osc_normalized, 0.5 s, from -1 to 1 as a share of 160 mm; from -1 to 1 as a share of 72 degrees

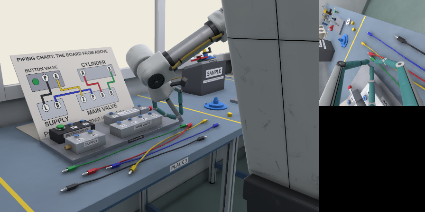R 610 -432 854, 14 -66 -74, -5 74 -67, 16, tips 0 -15 199, 12 7 199, -12 7 199. Base. Camera -70 268 1187, 71 -64 -29, -67 -75 1

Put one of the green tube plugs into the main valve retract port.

[0.033, -0.146, -0.163, -0.015, 0.002, 0.038, 0.78, 0.000, -0.008, 0.003, 0.011, 0.005, 0.006, -0.011, 0.005, 0.006, 0.000, 0.000, 0.000]
